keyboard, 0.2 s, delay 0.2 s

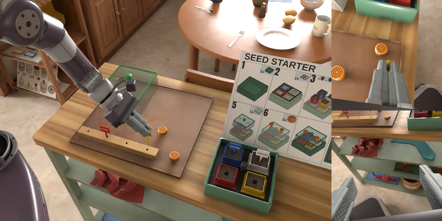R -22 585 66, -1 50 86, 100 4 -1, 94. L -86 641 560, 67 70 -26, -37 0 -93, 4. Base. Camera 1609, -3 71 71, 100 4 0

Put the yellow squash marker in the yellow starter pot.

L> d40 r2 s19 x4
